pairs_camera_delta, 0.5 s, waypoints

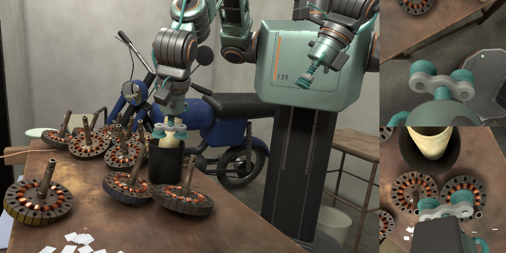R -44 20 636, -9 89 44, 99 4 11, 40. L 242 -88 627, -49 84 23, 24 -13 96, 40. Camera 995, 6 -97 -24

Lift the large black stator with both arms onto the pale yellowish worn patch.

R: position x=-6 y=+58 z=+20 | L: position x=+0 y=+0 z=+0
